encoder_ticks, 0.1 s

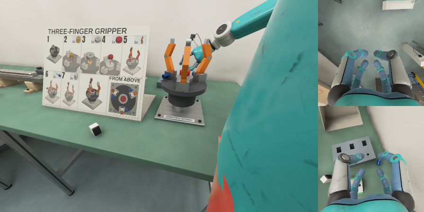R joints -42 93 14 91 -46 21 -93, 389 -661 98, 74 7 -67, -41 -75 -52, 46, tips 0 -30 123, 29 0 123, 0 29 123, -29 0 123. L joints 66 75 -44 99 -87 108 -98, 448 396 241, -1 4 -100, -73 -68 -2, 23, tips 0 18 123, 18 0 123, 0 -18 123, -18 0 123. Torso joints 493. Base. Head -53 33. Camera 129 -71 237, 50 -67 -54, -80 -60 0
1574,3104,2204,3079,1529,2286,993,46,0,-30,123,29,0,123,0,29,123,-29,0,123,2799,2904,1551,3174,1062,3275,929,23,0,18,123,18,0,123,0,-18,123,-18,0,123,493,0,0,2048,1443,2424

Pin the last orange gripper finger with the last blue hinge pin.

1578,3129,2166,3088,1532,2220,1037,46,0,-30,123,29,0,123,0,30,123,-30,0,123,2799,2904,1551,3174,1062,3275,929,23,0,18,123,19,0,123,0,-18,123,-18,0,123,493,0,0,2048,1444,2424
